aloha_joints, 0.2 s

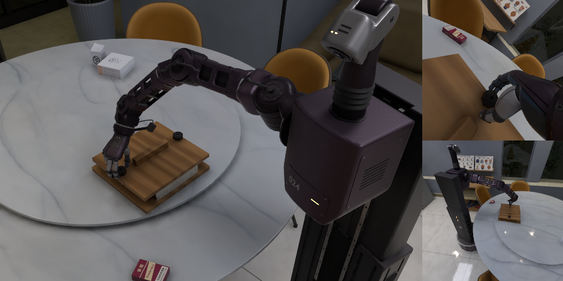R joints 58 83 -117 53 4 48 66, 311 -566 87, 0 0 -100, 87 50 0, 45, tips 13 10 105, 20 68 105, 6 68 105, -8 34 55, -18 33 50. Torso joints 759. Base. Camera 625 413 1020, -43 -65 -63, -84 54 2
[1.019, 1.450, -2.045, 0.930, 0.062, 0.833, 1.145, 0.55, 0.013, 0.010, 0.105, 0.020, 0.068, 0.105, 0.006, 0.068, 0.105, -0.008, 0.034, 0.055, -0.018, 0.033, 0.050, 0.759, 0.000, 0.000, 0.000]

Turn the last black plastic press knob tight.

[1.021, 1.449, -2.045, 0.931, 0.061, 0.830, 1.150, 0.48, 0.013, 0.017, 0.105, 0.020, 0.062, 0.105, 0.006, 0.062, 0.105, -0.008, 0.034, 0.055, -0.017, 0.033, 0.050, 0.759, 0.000, 0.000, 0.000]
